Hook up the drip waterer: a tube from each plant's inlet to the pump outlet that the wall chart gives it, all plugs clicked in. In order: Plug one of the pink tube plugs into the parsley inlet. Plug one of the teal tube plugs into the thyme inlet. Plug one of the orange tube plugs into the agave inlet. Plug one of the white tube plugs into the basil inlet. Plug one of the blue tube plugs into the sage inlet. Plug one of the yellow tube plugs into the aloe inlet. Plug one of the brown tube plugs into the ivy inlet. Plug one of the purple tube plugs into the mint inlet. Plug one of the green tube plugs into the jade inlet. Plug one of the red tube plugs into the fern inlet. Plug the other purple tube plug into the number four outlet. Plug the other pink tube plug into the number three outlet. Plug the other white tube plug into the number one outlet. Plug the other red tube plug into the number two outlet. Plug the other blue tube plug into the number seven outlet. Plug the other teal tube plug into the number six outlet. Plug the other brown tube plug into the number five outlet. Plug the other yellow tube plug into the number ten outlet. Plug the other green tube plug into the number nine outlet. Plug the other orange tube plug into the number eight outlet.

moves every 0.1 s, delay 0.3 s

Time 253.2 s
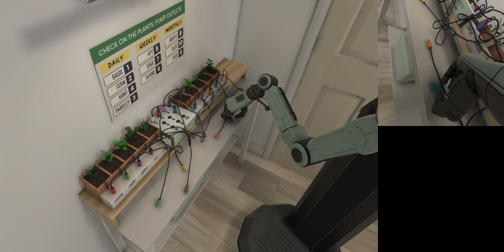C546 R557718476498598518402501482013t522534629i523579631m508553590r487549580e614683398

R500500501488499498500
R500500500494500499500
hold
hold
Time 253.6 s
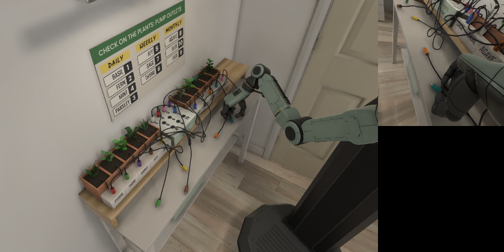C546 R557718476503599485402500481013t522534629i523579631m508553590r487549580e610672414

hold
R500502500500501500500
R499503499500503500500
R498505498500504500500
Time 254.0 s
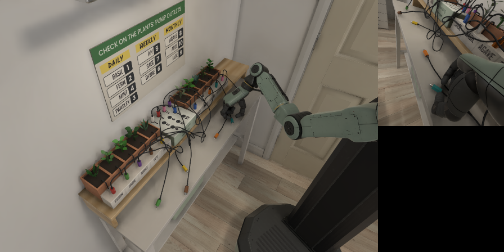C546 R557718476504598480402500480013t522534629i523579631m508553590r487549580e610670417

R497507498500504500500t500501500i500498500
R498508499500503500500t500504500i501495500
R499508499i501495500
R500505499t500503500i501495500
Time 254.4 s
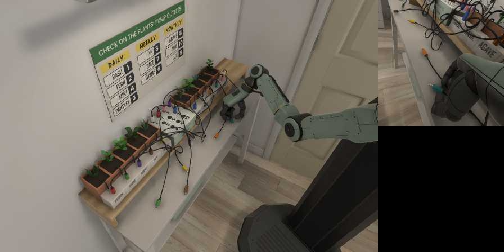C546 R557720475503598479401500485013t522534629i523579631m508553590r487549580e610671416

R500502500t500502500i500495500
Ri500495500
Rt500502500i501495500
Rt500502500i501495500
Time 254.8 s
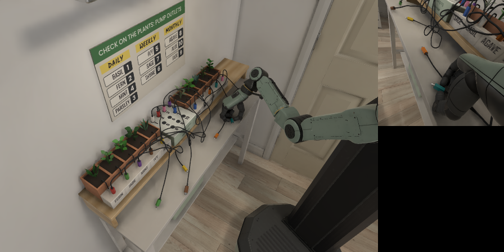C546 R556722475503598479401500487006t522538629i524573631m508553590r487549580e610672415

Rt500502499i501496498
Rt500504498i500495497m500500498r500500498
Rm500500497r500500497
Rm500500497
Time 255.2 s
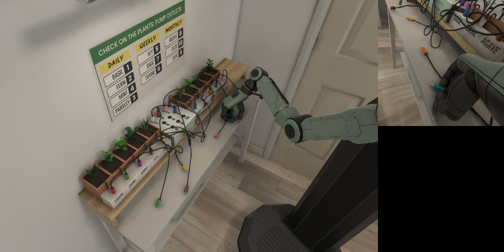C546 R556722475503598479401500487002t522539629i525569632m508553590r487549580e610672415

R500498500m500500498r500500498
R500495500
R500492500
R500493500
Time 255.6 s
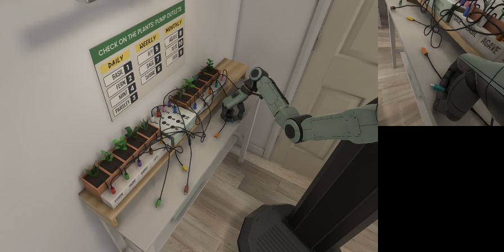C546 R556722475503598479401500487002t522540628i524568630m508553587r487549577e610672415

R500495500
R500497499
hold
R500500500
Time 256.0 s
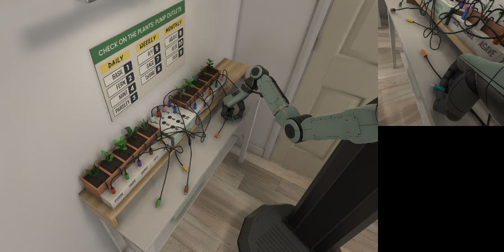C546 R556720475503598479401500487002t522540628i524568630m508553586r487549576e610672415

hold
R500499500501500500500
R501493498503500501500
R501484497505499502500
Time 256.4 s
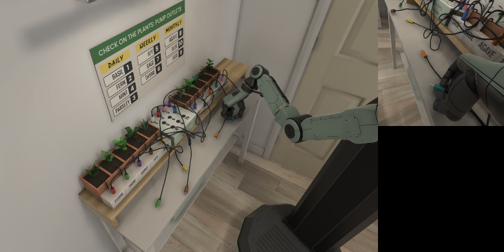C546 R556719475503598479401500487002t522540628i524568630m508553586r487549576e610672415

R501472495508498503500
R500463493511498504500
R497456491514497505500
R494452488516496506500
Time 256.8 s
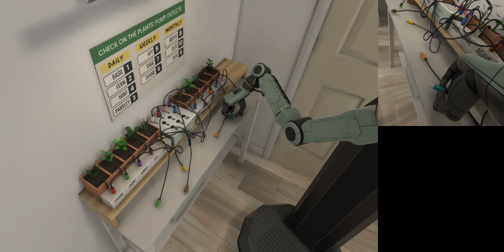C546 R556714475501599485401499486002t522540628i524568630m508553586r487549576e611674413

R489451487516496507500t501504499i501496499m500500499
R484452486516496507500t501505498i501495498r500500499
R478455485516496506500t501506498m500500498
R474458484516496506500t501507497i501494497
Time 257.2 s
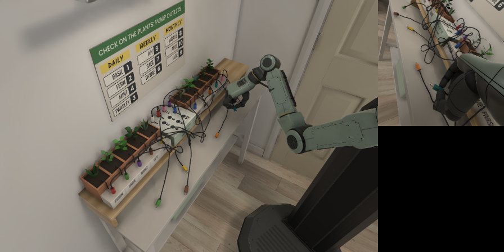C546 R554694471493599508402494481001t522540628i525567630m508553586r487549576e612678406

R469461483517496507500
R465463483517496507500t501508497i501493497m500500499r500501499
R462467482517496507500t501509496i502492496r500501498
R459471481518496507500i502491496m500500498
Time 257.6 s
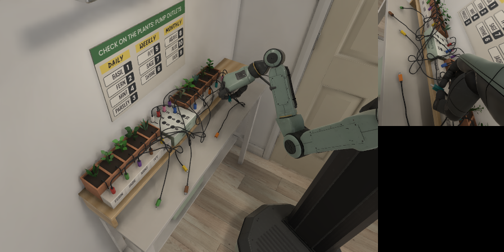C546 R544674466482593532404491473000t522541629i525567631m508553584r487549575e609680403

R456477481518496507500t501510496i502491495
R454482481517497508500t501510495i501490494r500500499
R453488481517497508500t501511495m500500499
R452493481518496507500i501489494r500500499
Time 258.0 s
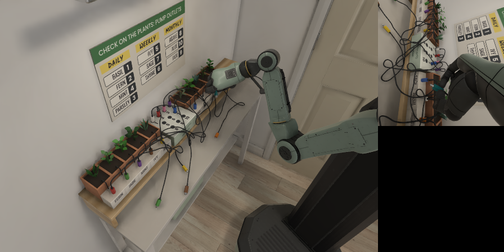C546 R526660459470579554407490465000t523541629i526567631m508553582r487550573e601680398

R452500481518496507500
R453508482517496507500t501512494i502488493m500500499r500500499
R456517484517496508500
R461527486517496508500t502514493i502487492m500500499r500501499
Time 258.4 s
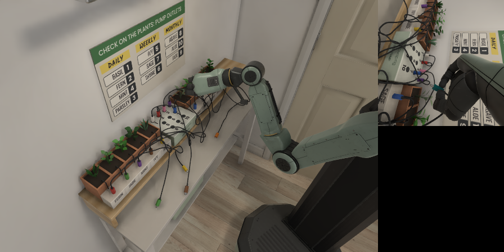C546 R504654451460558571410490457000t522541629i525567631m508553581r487550572e595682388

R470535489517496507500
R478540492516496506500
R487535495512497505500t502515492i497487491m500500498r500500499
R495525499508498504500t502516491i496486491
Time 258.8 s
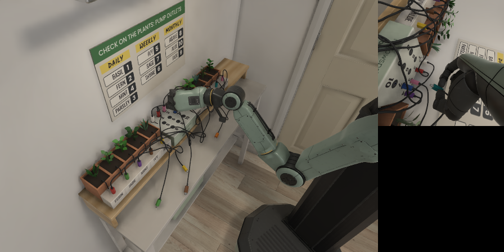C546 R485661445451535580413493450000t523541629i530566631m508553580r487550571e596686377

R499514500
Rt503517491i502485490m500501499r500501499
Rt502514493i501487492m500501498r500501498
Rt502510495i501491494m500501497r500501497
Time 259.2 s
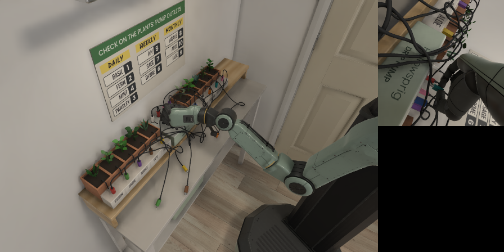C546 R480673443447518583416495447000t522541629i526566631m508553578r487550570e603690370

Rt502509495i501492495
Rt501510495i502490495m500500499
hold
R500501500500500499500
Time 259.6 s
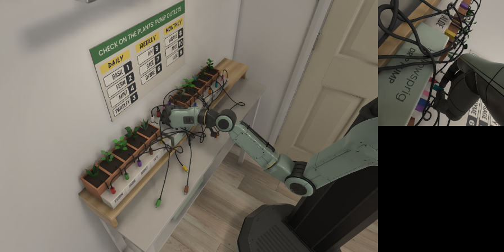C546 R480674443447518582416495446000t523541629i525566631m508554576r487552568e603690370

hold
R500501500500500498500
R500502500500500496500
R500503500
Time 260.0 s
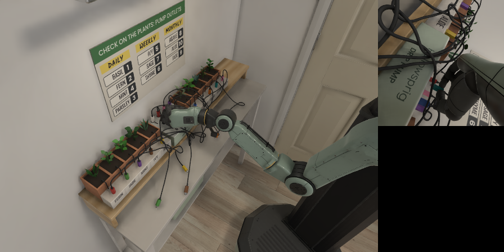C546 R480674443447519582416496446000t523541629i525566632m508554575r487552567e603690370

R500504500499500498500
R500506500
R500507500
R500506500
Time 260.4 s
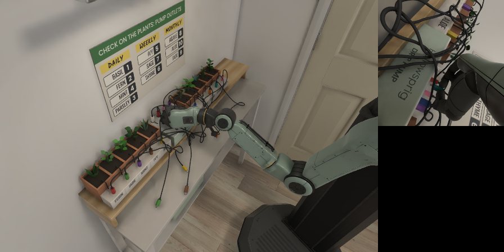C546 R480675443447521582416499446000t523541629i525566632m508554575r487552567e602690370

R500506500t501512494i502488493
Rt502514493i503487492
R500505500t502516492i503485491
Rt502517491i501482489
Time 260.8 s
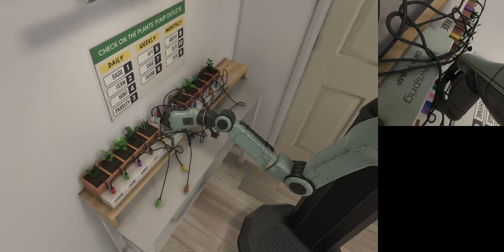C546 R480677443448522582416499446000t522541629i525566632m508554575r487552567e603690370

Rt503519490i497480486
R502502501i501479486
R501501500t506520489i503479486
hold
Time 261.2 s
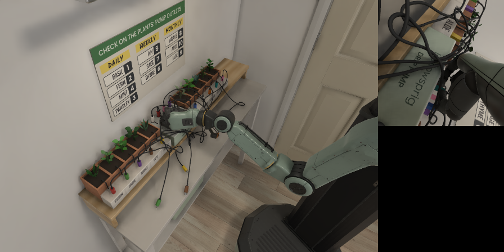C546 R479678443448522582416499446000t519543629i527567633m508554575r487552567e603690370

hold
R501501501501500501500t506518490i504481487
R501501501501500502500t506520489i505479486
R501502501501500503500
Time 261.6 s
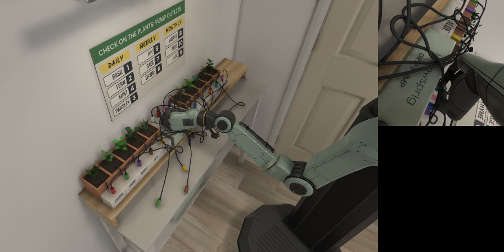C546 R480678443448522582416499446000t519543629i525567632m508554575r487552567e603690370

R501503501501500504500i505479486
R501504501
R500506501
R500508501
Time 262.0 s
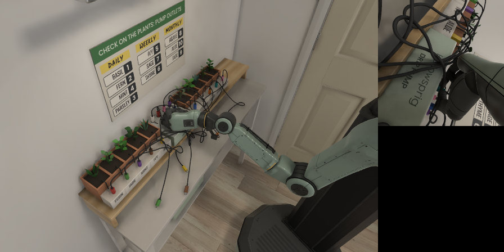C546 R480678443447519582416497446000t519543629i524567632m508554575r487552567e604690369

R500509501
hold
R499509501
hold
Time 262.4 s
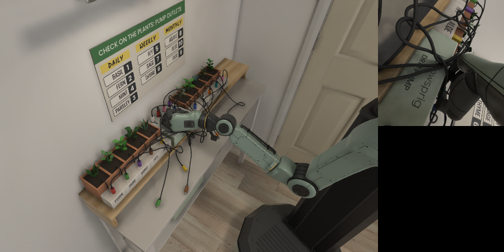C546 R480679443446518583416495446000t519543629i524567632m508554575r487552567e605691369

R500509502
hold
hold
R500505502
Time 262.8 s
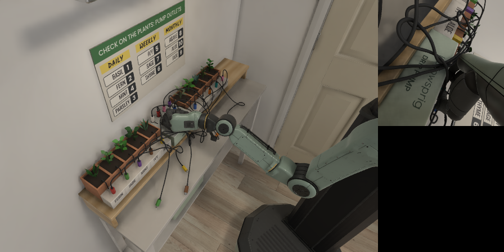C546 R480679443446518583416495446000t518543629i524567632m508554575r487552567e605691369

R500502502
R500499502
R500496501
R500496501
hold
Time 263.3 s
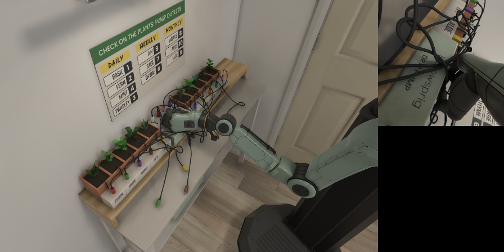C546 R480679443446518582416495446000t519543629i524567632m508554575r487552567e605691369

hold
hold
R500497501
R500496501
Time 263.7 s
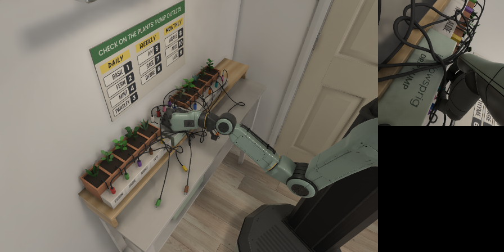C546 R480678443447519582416496446000t520543629i524567632m508554575r487552567e605691369

hold
hold
Rt505519490i504481487
Rt504514493i503484491m500500499
R500499500t504510495i502488493r500501499
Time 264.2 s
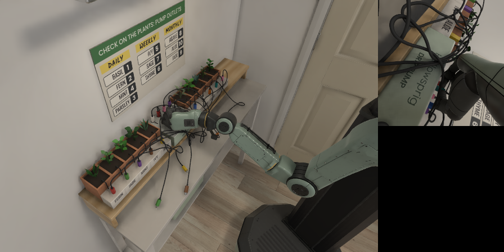C546 R480677443447518583416496446000t519543629i524567632m508554575r487552567e605691369

R500498500
R500497500m500500501
R499495500r500499501
R499493500
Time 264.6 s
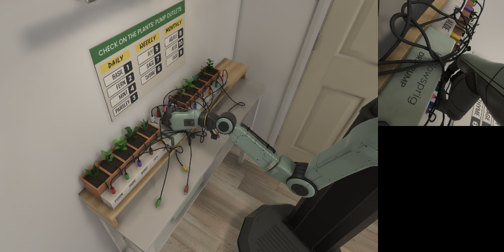C546 R480677443447518583416496446000t520542629i525567632m508554575r487552567e605691369

R499494500
R499496500
hold
hold
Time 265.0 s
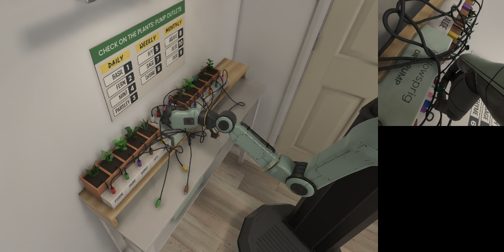C546 R480675443447518583416496446000t520542629i524566632m508554575r487552567e604690370

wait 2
R501501500499500499500
R501502499499500498500
R501502499499500497500
R500504499
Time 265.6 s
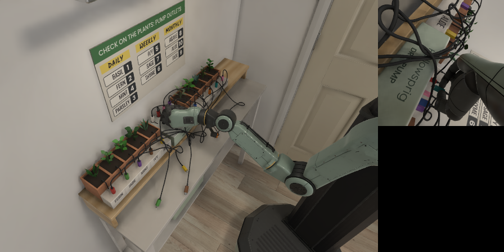C546 R480674443447518583416496446000t520542629i524566632m508554575r487552567e603690370

R500505500
R500507500
R500507500
R500506500
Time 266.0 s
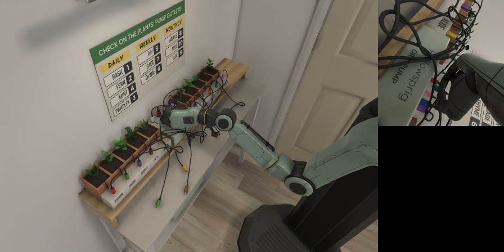C546 R480675443447521582416498446000t520542629i524566632m508554575r487552567e603690370

R500505500
Rt504513494i503487492
Rt504515493i503485491
Rt504517492i503483490
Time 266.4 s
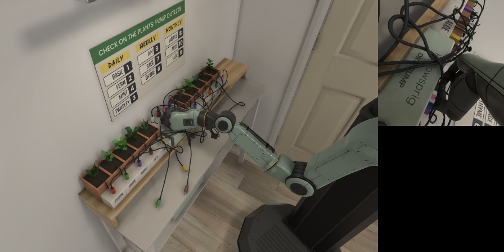C546 R480678443447521582416498446000t520542629i524566632m508554575r487552567e604690370

Rt504518491i502481488
R502503501t505519490i502480487
R501502501t504515492i502485490m500499503r500499502
R500501501t503506496i501496495m500499507r500497507
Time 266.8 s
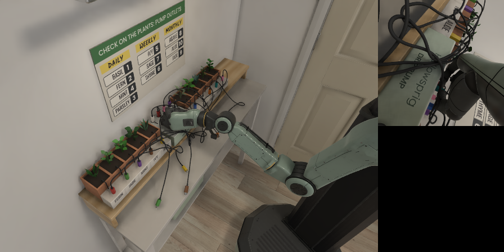C546 R480678443447521582416497446000t520542629i526567633m508554575r487552567e604690370

R500501500t502499499i499504498m500497510r500498508
Rt502498499i498505498m499499509r500499507
Rt502498500i499505499m499500507r500499506
R499499499t501498500i498503499
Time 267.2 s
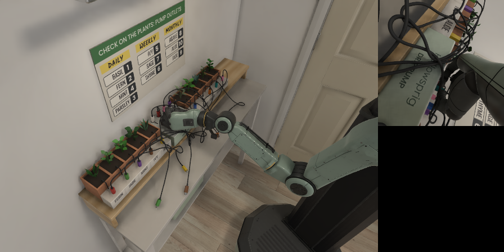C546 R480678443447521582416497446000t521543629i527567633m508553579r487550570e604690370

R499495500i499501500m500501502
R500491500i500499500
R501490500i500499501
R501490500t499500500
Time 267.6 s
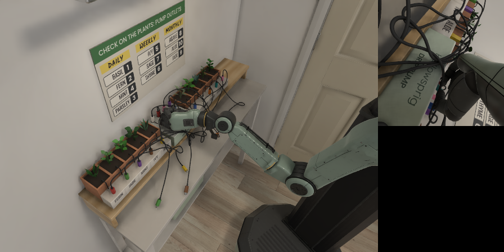C546 R480678443447521582416498446003t523541628i524573630m508552589r487548579e604690370

R500493500
hold
hold
Rt500501500i500498499
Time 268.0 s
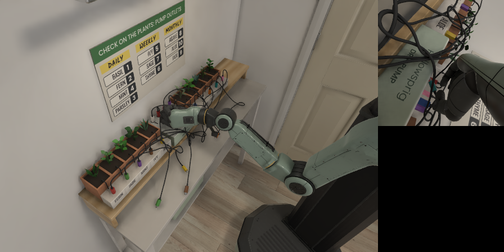C546 R480674443447521582416498446004t523540628i524573631m508552590r487548579e603690370

Rt500504501i500495500
R501500499
Rt500504500i501495500
Rt500504500i501494500
